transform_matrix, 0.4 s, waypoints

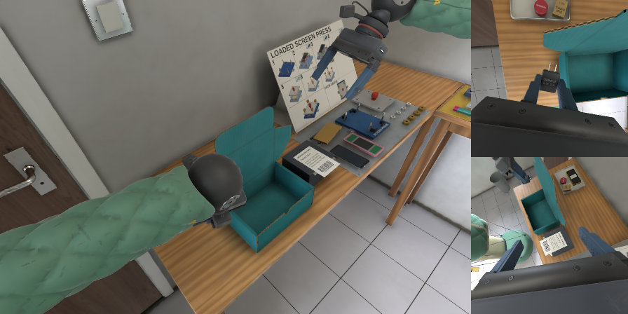R 662 -221 312, 3 64 -77, 100 -5 0, 110. L 589 161 144, 37 -5 -93, -12 -99 1, 32. Base. Camera 247 251 639, 67 -30 -68, -48 -87 -9
right matrix: 0.043 0.998 0.034 0.662 0.766 -0.055 0.640 -0.221 0.641 -0.001 -0.767 0.312; gripper: 0.110
left matrix: 0.921 -0.117 0.371 0.589 -0.106 -0.993 -0.048 0.161 0.374 0.005 -0.928 0.144; gripper: 0.032
base: 0.000 0.000 0.000

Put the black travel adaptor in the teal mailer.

right matrix: 0.043 0.998 0.035 0.662 0.766 -0.055 0.640 -0.222 0.641 -0.001 -0.768 0.312
left matrix: 0.944 0.188 0.272 0.572 0.180 -0.982 0.055 0.049 0.278 -0.003 -0.961 0.119; gripper: 0.029
base: 0.000 0.000 0.001
